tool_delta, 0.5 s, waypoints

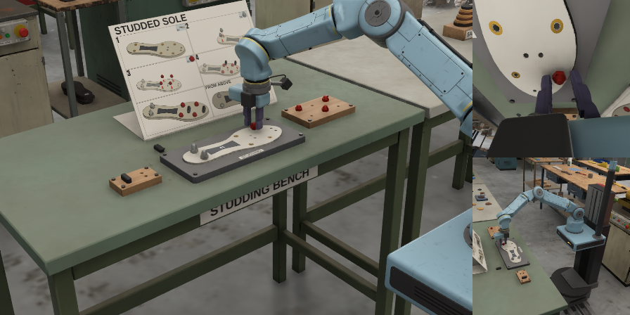R 34 687 1540, 0 100 1, -75 0 67, 26. Base. Camera 1608, -1 45 89, 100 3 0

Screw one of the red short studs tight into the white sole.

R498504501500500474474 B500500500
